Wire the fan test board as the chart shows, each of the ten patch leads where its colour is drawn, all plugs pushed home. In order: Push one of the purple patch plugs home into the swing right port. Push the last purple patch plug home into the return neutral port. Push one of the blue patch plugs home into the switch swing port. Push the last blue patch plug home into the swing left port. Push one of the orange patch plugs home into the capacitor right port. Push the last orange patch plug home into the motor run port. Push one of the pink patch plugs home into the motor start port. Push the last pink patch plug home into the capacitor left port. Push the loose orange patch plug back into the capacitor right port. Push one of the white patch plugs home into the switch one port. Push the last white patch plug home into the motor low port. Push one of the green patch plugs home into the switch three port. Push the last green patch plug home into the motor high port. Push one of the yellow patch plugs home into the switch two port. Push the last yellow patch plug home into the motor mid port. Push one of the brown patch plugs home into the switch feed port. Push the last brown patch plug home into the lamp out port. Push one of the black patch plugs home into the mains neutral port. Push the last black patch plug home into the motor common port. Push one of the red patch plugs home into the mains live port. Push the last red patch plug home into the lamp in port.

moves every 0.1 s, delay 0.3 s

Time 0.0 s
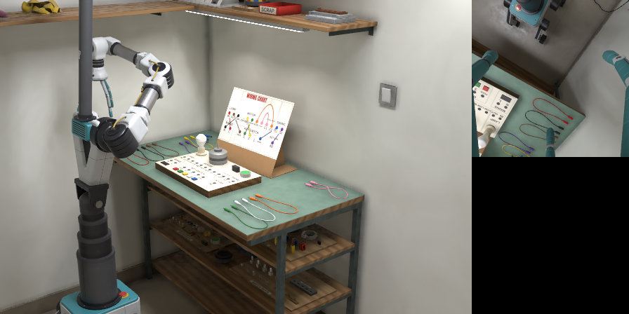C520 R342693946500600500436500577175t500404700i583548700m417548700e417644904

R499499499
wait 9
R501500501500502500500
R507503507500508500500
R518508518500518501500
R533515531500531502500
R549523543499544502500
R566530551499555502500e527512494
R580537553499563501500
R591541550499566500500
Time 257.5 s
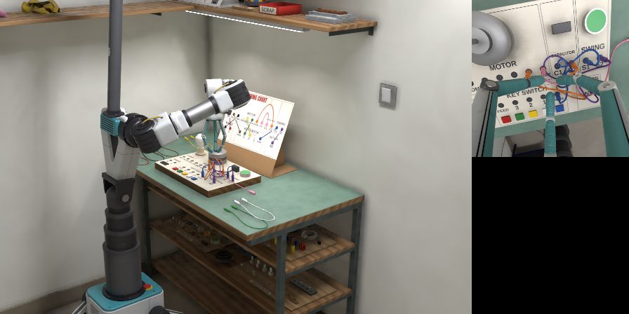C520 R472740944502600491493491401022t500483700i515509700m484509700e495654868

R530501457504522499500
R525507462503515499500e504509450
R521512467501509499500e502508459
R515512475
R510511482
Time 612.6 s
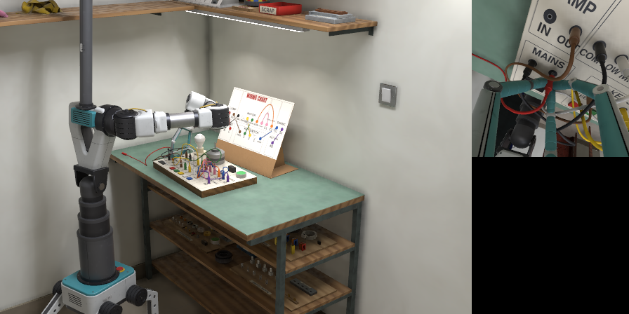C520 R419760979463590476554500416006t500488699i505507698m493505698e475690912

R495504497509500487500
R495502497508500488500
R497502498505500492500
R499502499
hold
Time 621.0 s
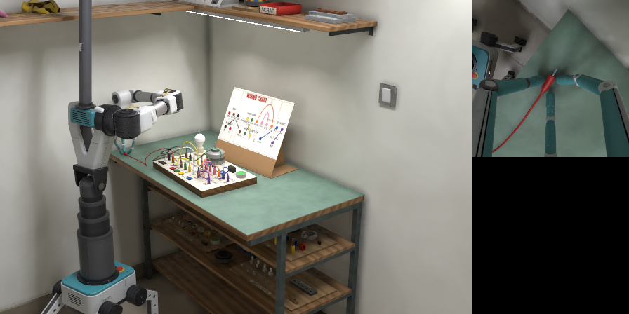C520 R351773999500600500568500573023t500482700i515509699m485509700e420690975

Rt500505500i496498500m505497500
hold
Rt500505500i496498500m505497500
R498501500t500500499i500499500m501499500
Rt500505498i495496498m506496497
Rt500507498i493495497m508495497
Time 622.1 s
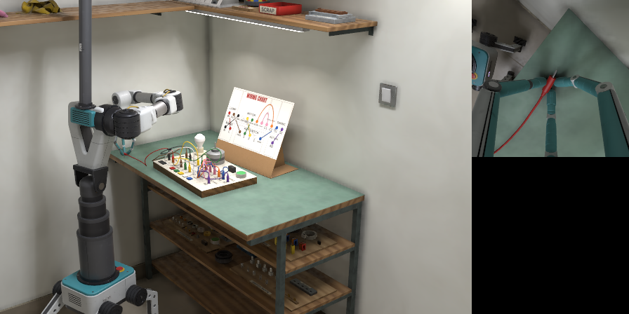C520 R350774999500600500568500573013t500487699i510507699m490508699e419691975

R499499500t500509497i493492497m506492497
R500497500t500510496i492491496m507491496
R503492500500503500500
R507485499500507500500t500510497i491493496m509493496
R512478498500515499500
R517472497501523499500
R523468495501534499500e518477490
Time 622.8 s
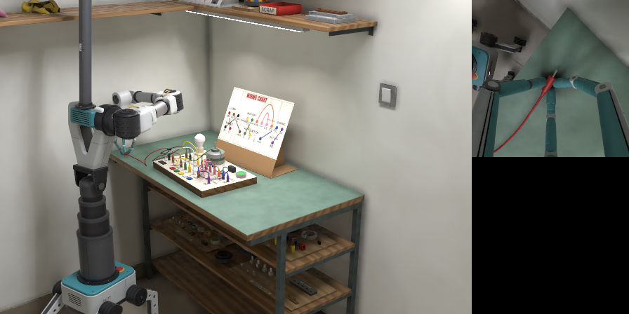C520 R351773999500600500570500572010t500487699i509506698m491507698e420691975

R527465493502543499500
R530465489502551499500
R530467485502556499500
R530469480502559499500
R530471476503559499500
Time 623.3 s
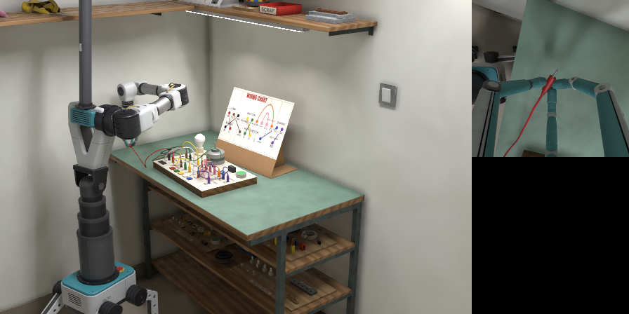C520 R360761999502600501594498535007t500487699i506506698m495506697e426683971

R528473472503559499500
R526475469504559500500
R523479466504559500500
R519483462504559500500e524478471
R515486458504560501500
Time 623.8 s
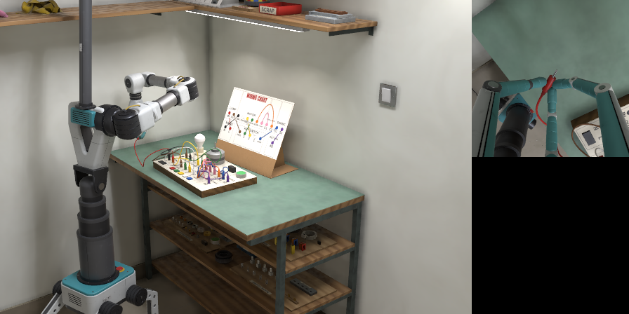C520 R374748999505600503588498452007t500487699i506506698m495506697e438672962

R512489455505560501500
R510492454505559501500
R510495453505558501500
R509498454506558502500
R509503454506557502500
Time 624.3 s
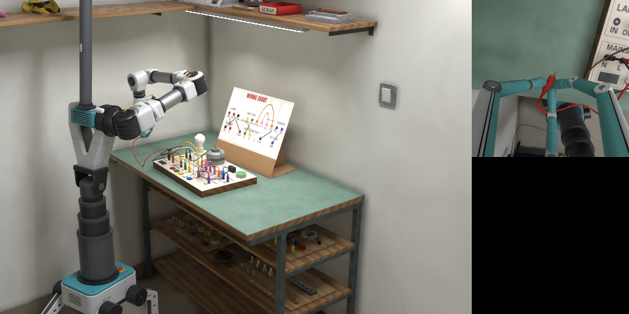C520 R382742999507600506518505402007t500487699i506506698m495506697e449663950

R510509454505552502500e516491471
R512515453504546502500e515494471
R515520454504536501500
R520525455503527501500
R527528459501516501500
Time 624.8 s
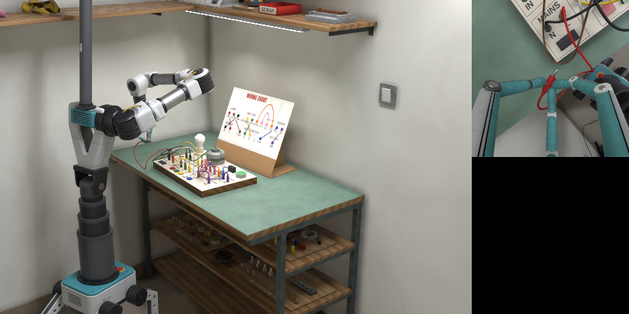C520 R388744981510599508436513424007t500487699i506506698m495506697e458656935

R533529463500508501500
R535527470500503500500
R533522477
R526515485e515514463
R519509490e510509471
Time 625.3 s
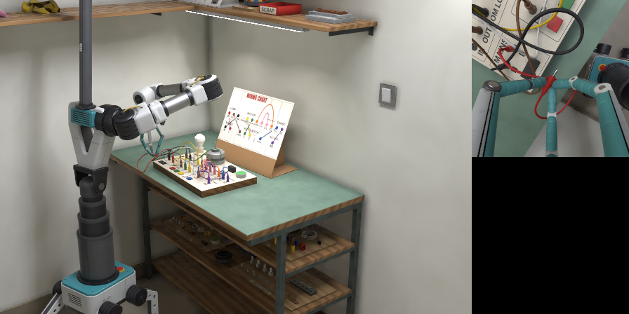C520 R399754966511599508419513443007t500487699i506506698m495506697e466661922

R510504495e505503482
Re503502490
hold
hold
hold
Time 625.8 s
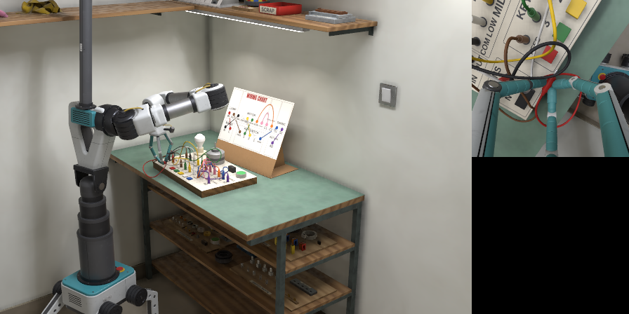C520 R409760960511599508419514444007t500487699i506506698m495506697e473667907

R496499501
R493499503
R489500506
R488502509
R491503510
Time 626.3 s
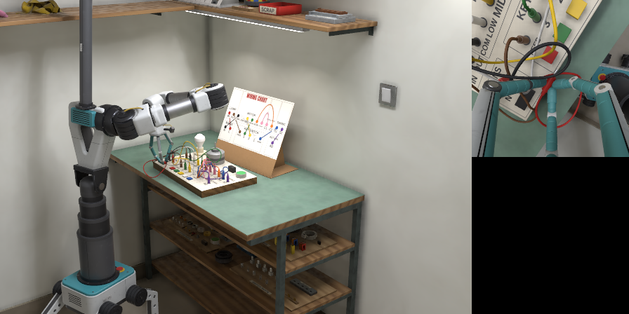C520 R409760960511599508419514444007t500487699i506506698m495506697e473666908

R495503509
R498502506
hold
hold
hold
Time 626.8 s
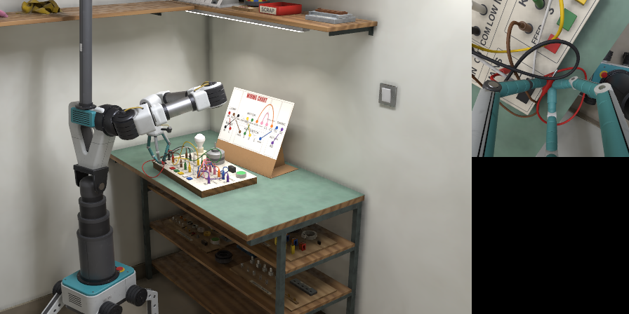C520 R406761964511599508419514444007t500487699i506506698m495506697e471666914

R494498499
R489498499
R482500498
R478504499
R479506499
R484507501
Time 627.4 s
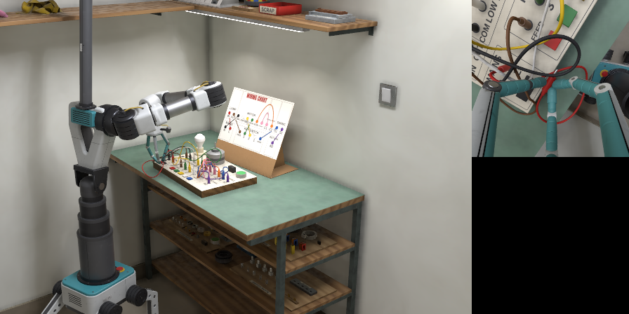C520 R404761964511599508419514444007t500487699i506506698m495506697e470666916

R490504501
hold
R498500500
hold
hold
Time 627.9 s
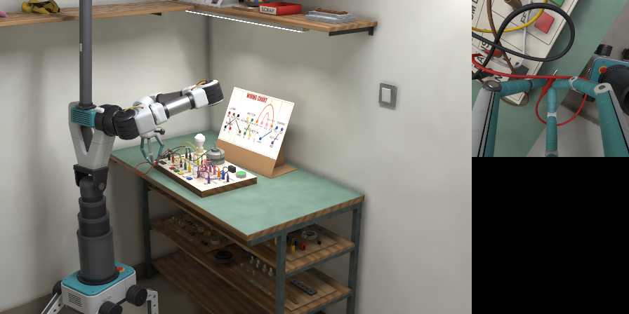C520 R397764964511599508419514444007t500487699i506506698m495506697e467667924

hold
R503499499
R508498498
R515498498
R519498498
R519499500e508501475
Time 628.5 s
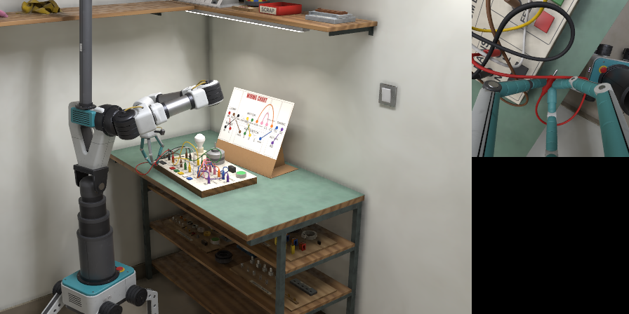C520 R398764964511599508419514444007t500487699i506506698m495506697e467667924

R516499501
R509499502
hold
hold
hold
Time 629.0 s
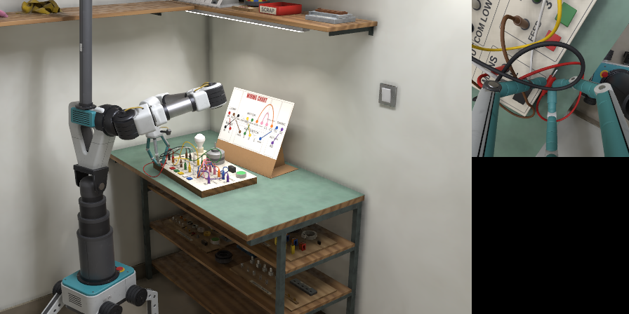C520 R405764963511599508419514444007t500487699i506506698m495506697e471667915

R498501500500502500500t500509497i495494498m504494498
R497503500500503499500t500507498i497496499m502496499
R496505501497503497500t500506499i498497500m500497500
R495506502493503494500t500505499i499497500m499497500
R495504504487503490500i500497500
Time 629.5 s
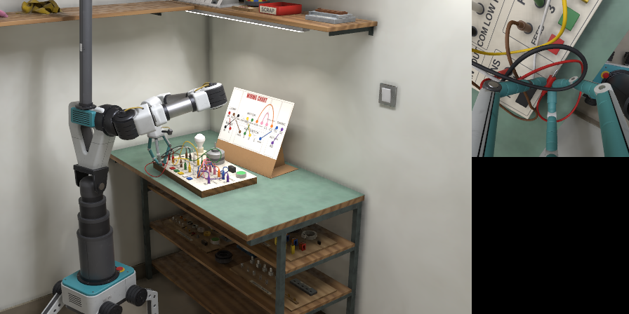C520 R406764964511599508418514445007t500487699i506506698m495506697e471668915

R494503506481504485500m499497500
R494504507478505482500t500505499
R494505507476505481500i500498500m498498501
R494505506476505481500t500504499
R495505506476505481500i500498500
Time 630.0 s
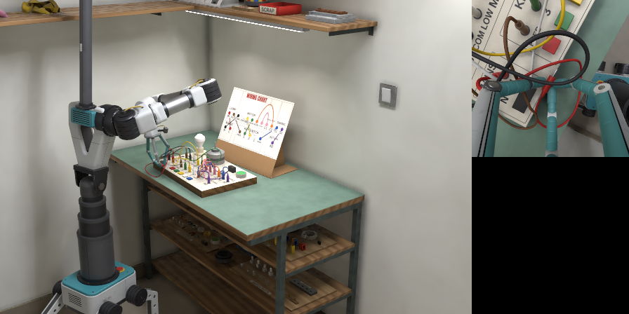C520 R406766964524597492417516446009t500486700i507507699m494507697e464666930

R495506506476505481500e452516552
R496506505476505482500e449513547
R496507504477506482500m499498500e446512543
R497507504478506482500e450519537
R497506503481505485500
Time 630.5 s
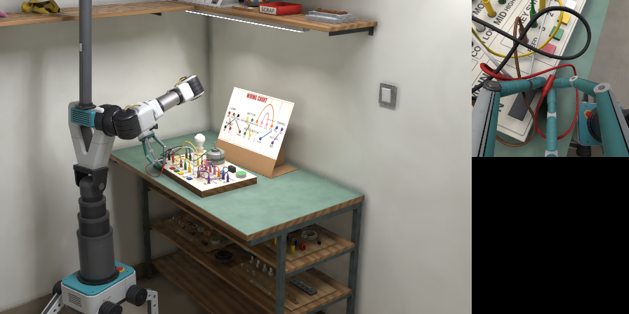C520 R405766965547577457418521446010t500486700i508507699m493507698e444670957

R498505502485504488500
R498503501491502493500
R499501500
hold
hold
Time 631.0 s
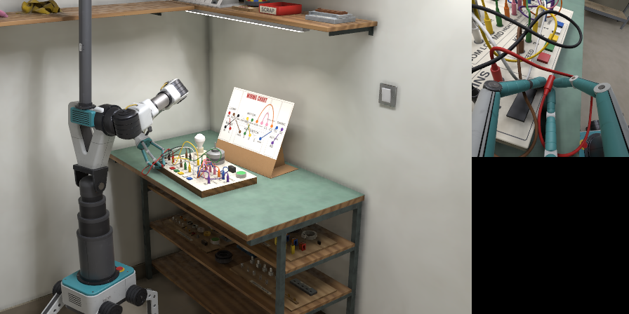C520 R405767965558549435419524446010t500487700i509507700m492506699e424677972

hold
hold
hold
hold
hold
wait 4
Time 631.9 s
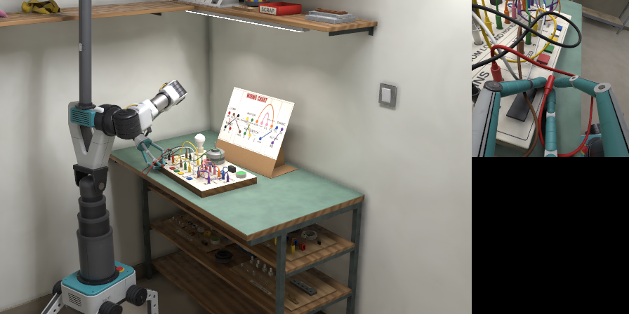C520 R405767965559547434420524446010t500487700i509507700m492506699e422679973

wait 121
R498498499
R497496499499499501500t500507498i494495497m505496498
R494492501498497504500t500513496i487491494m511492495
R491488503495494508500m512492495e496488500
R485485506491490515500t500513496i487490494e490483502
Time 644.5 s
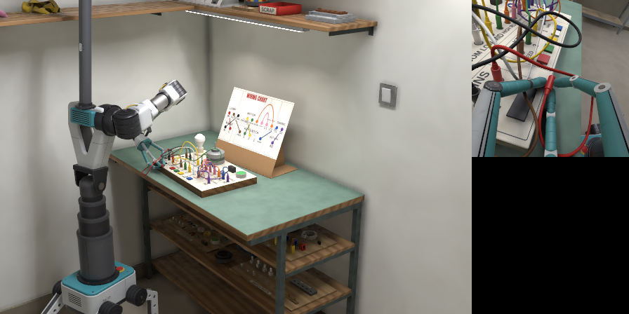C520 R405767965559547434420524446010t500487700i509507700m492506699e422679973

R480483509487486521500e490485502
R477480514483481528500e490483501
R477478518481477532500e492484500
R480476522480474535500e490478499
R483474523480472535500e491477498
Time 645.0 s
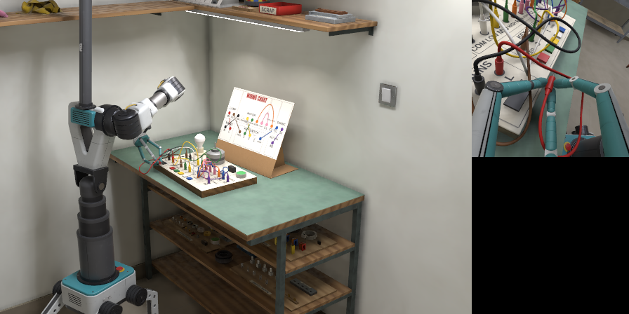C520 R401763967558550436423506436007t500489699i507507699m494505698e420674973

R487472525480471535500i487489494m512492495e492473495
R491472525480470535500t500515495i485488493m514490494e494474494
R497474526480469535500t500516494i483487492m516489493e497476493
R504475526481468534500t500517493i481486491m517489492e502478491
R510476526482467533500e507482490
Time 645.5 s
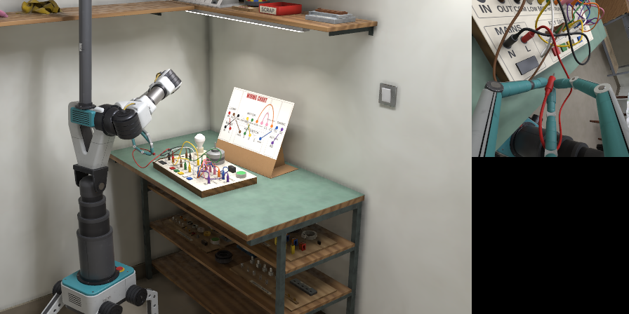C520 R393753976554560441462455419007t500489699i507507699m494505698e416665973

R515478525482466532500t500514495i485488493m513491494e507481489
R520480525483465532500t500511496i488489494m510492495e513488489
R524481524483464531500t500512496i487489494m511492495e513487488
R527484521484463530500t500512496i488489494m510492495e518490486
R530487518485462529500e522495486
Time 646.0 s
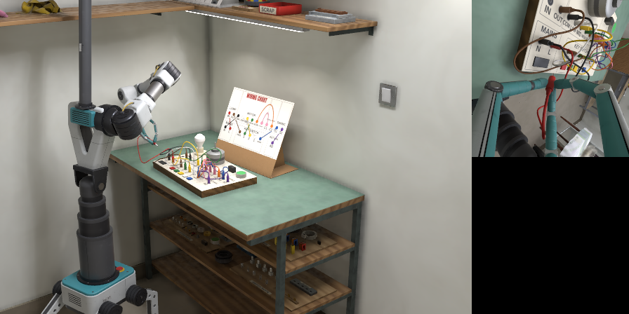C520 R394744988548570446528430435006t500490699i507508699m495505698e417655969

R533491513486461529500e530501484
R535494509486461529500e535506482
R538497506486460528500e536509481
R538498505487460527500e535510480
R537502505488460525500e533511480
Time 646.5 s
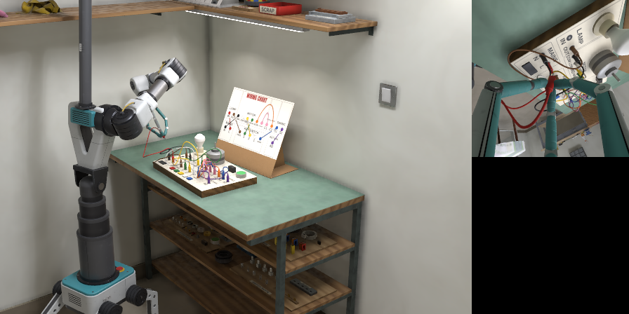C520 R406738997542578453582445482006t500489699i507508699m495505698e425651963

R534506504490463523500e529513483
R528518503492468519500e525519488
R522529502494474515500e521523492
R514538502496482510500e513524499
R508540501497489505500
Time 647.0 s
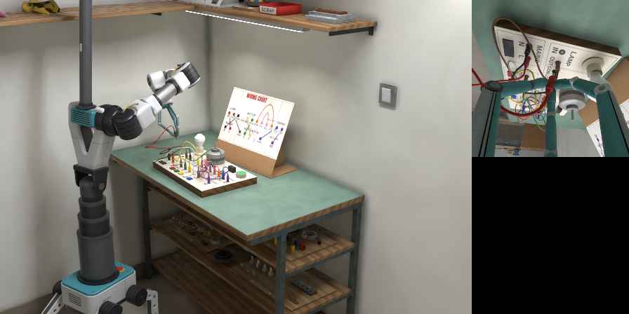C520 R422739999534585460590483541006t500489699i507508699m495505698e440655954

R502535500
R499527500500498501500
R498516499
hold
hold
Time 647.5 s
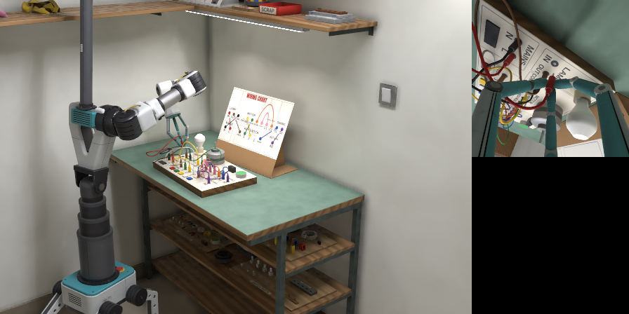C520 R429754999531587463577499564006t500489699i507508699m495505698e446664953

hold
R500500498502500502500
R501501495504500504500
R502503493506500506500
R502503493505500505500
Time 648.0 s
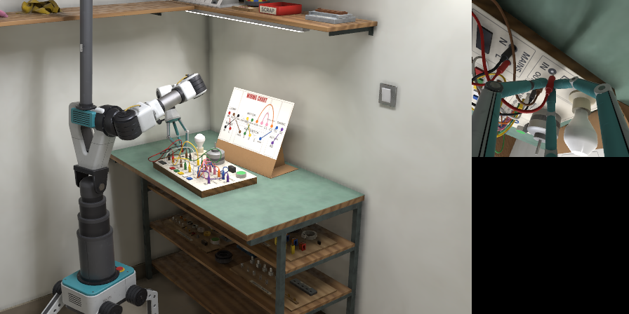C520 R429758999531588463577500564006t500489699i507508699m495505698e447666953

R501505495503500503500
R500505498
R499505499
R499503500
Rt500513496i488488494m512493495
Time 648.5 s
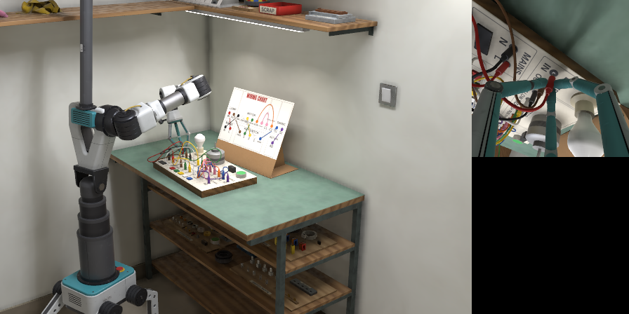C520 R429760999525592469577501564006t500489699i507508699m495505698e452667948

R499502500t500515495i486487493m515492494
Rt500516494i484486492m517491492
Rt500517494i483485492m517490492
hold
hold
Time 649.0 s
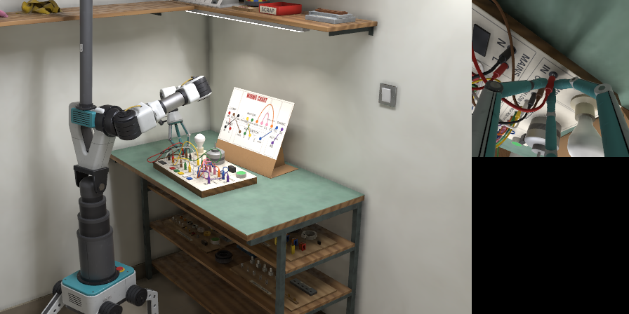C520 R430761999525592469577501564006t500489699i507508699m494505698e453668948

R499500499
R499501499502500501500
R500503498506500504500
R501503497509500508500
R501503496511500509500
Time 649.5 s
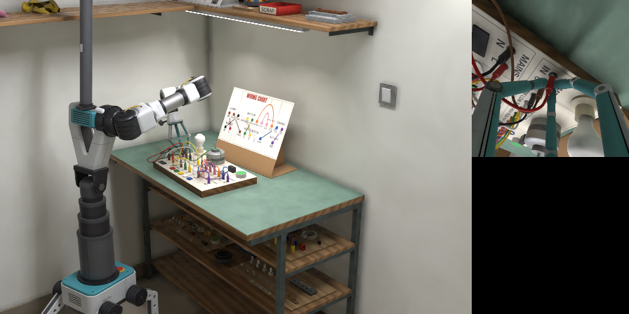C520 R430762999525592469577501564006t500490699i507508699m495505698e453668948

R501503496510500508500
R500502498507500506500
hold
hold
R499502500500500500500
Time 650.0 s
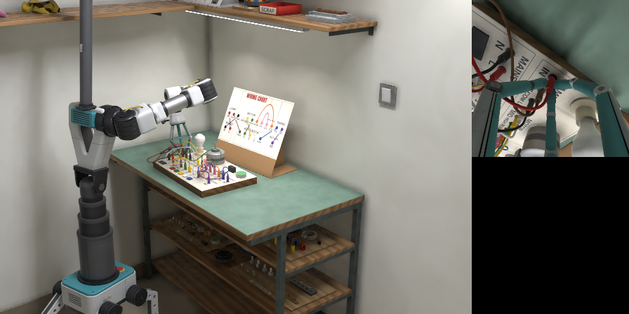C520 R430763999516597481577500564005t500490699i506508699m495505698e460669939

Ri485484492
Rt500513496i488488494m513493495
R498501500t500504499i496496499m504498499
R499499500501500500500t500499500i500501500m499500500
R499494499505500504500t500499500i501501500m499501500
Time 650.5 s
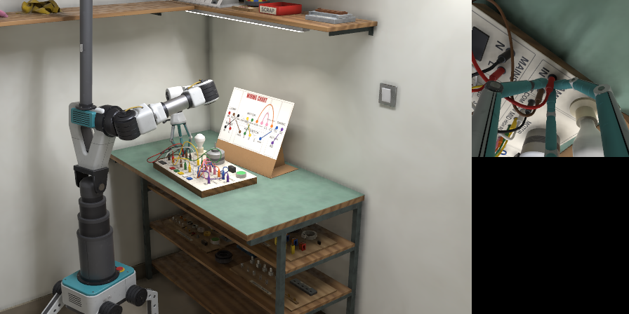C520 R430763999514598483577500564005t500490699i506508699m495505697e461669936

R500487498510500508500t500498500i502500500m499501500
R501482497514500511500e522501458
R501481497514500511500e520501458
R500486498510500507500
Ri501500500m498500500
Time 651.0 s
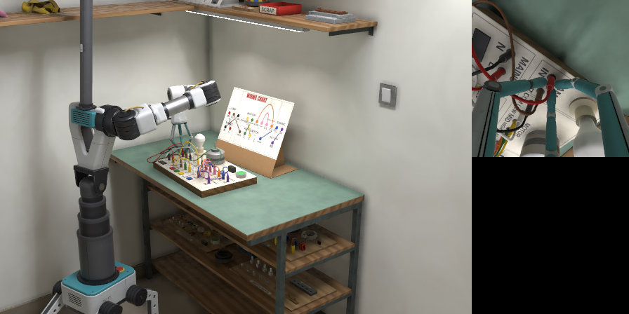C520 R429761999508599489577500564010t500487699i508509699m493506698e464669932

R497498500501500501500i503499500m497501501
Rt500502500i500496500m499499501
R498499500t500504500i498495500m501498501
Rm503497500
Rt500504500i496498500m503498500
